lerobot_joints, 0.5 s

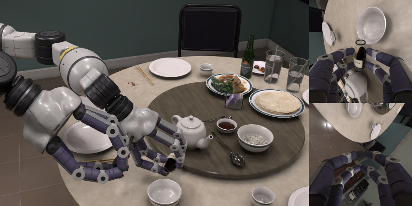R joints 120 64 -97 122 -117 85 -139, 764 -490 1089, 75 -21 -63, 66 37 66, 23, tips 29 -24 234, 29 25 234, -29 9 233, -29 -10 233. L joints 88 -7 -84 62 -130 71 -127, 945 -217 840, 63 -16 -76, -71 27 -65, 38, tips 30 31 233, 29 -33 233, -29 -33 233, -29 32 234. Torso joints 469. Camera 776 -1159 1683, 10 84 -54, 99 -12 0
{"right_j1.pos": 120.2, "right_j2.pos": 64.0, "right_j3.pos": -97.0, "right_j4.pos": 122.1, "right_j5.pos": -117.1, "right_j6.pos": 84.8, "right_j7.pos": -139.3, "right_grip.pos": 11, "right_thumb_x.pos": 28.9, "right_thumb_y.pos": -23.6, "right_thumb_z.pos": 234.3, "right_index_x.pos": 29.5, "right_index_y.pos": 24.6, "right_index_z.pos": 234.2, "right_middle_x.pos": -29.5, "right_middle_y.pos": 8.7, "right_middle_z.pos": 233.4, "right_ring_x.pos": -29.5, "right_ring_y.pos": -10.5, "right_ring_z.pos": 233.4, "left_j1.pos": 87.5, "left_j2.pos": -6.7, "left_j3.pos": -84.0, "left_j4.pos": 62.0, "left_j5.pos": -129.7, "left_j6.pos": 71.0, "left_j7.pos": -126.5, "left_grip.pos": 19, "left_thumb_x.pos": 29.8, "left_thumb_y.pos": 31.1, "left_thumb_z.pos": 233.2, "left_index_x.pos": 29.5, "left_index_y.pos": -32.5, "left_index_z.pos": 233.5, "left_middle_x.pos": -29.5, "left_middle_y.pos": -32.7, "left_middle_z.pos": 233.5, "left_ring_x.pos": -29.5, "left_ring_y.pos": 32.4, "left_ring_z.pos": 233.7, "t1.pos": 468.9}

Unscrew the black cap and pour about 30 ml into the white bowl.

{"right_j1.pos": 120.2, "right_j2.pos": 64.0, "right_j3.pos": -97.0, "right_j4.pos": 122.2, "right_j5.pos": -117.1, "right_j6.pos": 84.8, "right_j7.pos": -139.3, "right_grip.pos": 4, "right_thumb_x.pos": 29.5, "right_thumb_y.pos": -3.6, "right_thumb_z.pos": 226.4, "right_index_x.pos": 30.5, "right_index_y.pos": -5.4, "right_index_z.pos": 221.2, "right_middle_x.pos": -29.5, "right_middle_y.pos": -18.3, "right_middle_z.pos": 220.1, "right_ring_x.pos": -29.5, "right_ring_y.pos": 16.0, "right_ring_z.pos": 220.0, "left_j1.pos": 88.7, "left_j2.pos": -9.5, "left_j3.pos": -87.7, "left_j4.pos": 60.4, "left_j5.pos": -132.9, "left_j6.pos": 72.7, "left_j7.pos": -126.6, "left_grip.pos": 12, "left_thumb_x.pos": 29.5, "left_thumb_y.pos": 13.8, "left_thumb_z.pos": 227.2, "left_index_x.pos": 29.5, "left_index_y.pos": -4.9, "left_index_z.pos": 223.6, "left_middle_x.pos": -29.5, "left_middle_y.pos": -4.6, "left_middle_z.pos": 223.4, "left_ring_x.pos": -29.5, "left_ring_y.pos": 2.5, "left_ring_z.pos": 222.7, "t1.pos": 468.9}
